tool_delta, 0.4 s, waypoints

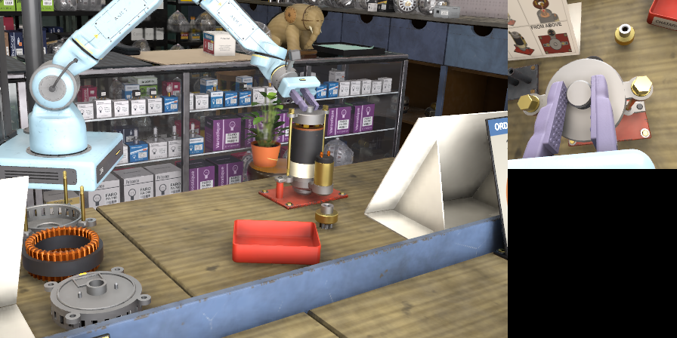R 134 293 1501, 46 51 -73, -84 -1 -54, 23. Base. Camera 527, 1 29 96, 100 -3 0

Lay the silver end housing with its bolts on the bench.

R518500482500500500477 B500500500
